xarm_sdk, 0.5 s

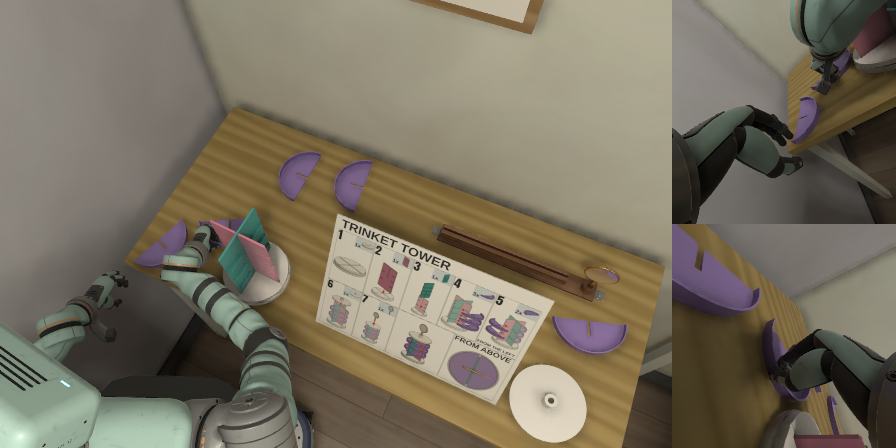R 535 1 17, 22 -26 -94, 98 9 20, 0, tips 14 34 104, 16 46 105, 5 42 105. L 367 184 105, 21 -1 -98, -97 9 -21, 26, tips 13 -20 104, 20 -59 105, 5 -59 105. Base. Camera -21 -401 1222, 45 7 -89, 3 -100 -6
right.set_servo_cartesian([535.2, 1.2, 17.2, 168.1, 15.9, 91.9])
right.set_gripper_position(0)
right.move_thumb(14.1, 34.3, 103.9)
right.move_index(16.5, 45.6, 105.1)
right.move_middle(5.3, 41.7, 104.9)
left.set_servo_cartesian([366.9, 183.9, 105.5, -167.6, 0.8, -95.0])
left.set_gripper_position(273)
left.move_thumb(13.0, -20.2, 104.2)
left.move_index(20.3, -58.5, 105.2)
left.move_middle(5.4, -58.9, 105.4)
base.move(0.0, 0.0, 0.0)

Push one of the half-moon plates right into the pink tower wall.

right.set_servo_cartesian([535.2, 1.3, 17.4, 168.0, 15.9, 91.9])
right.set_gripper_position(2)
right.move_thumb(16.1, 61.3, 89.9)
right.move_index(16.2, 31.6, 98.0)
right.move_middle(3.0, 27.2, 95.7)
left.set_servo_cartesian([366.9, 183.7, 105.5, -167.6, 0.8, -95.0])
left.set_gripper_position(270)
left.move_thumb(12.9, -20.1, 104.2)
left.move_index(20.3, -59.1, 105.2)
base.move(0.0, 0.1, 0.0)
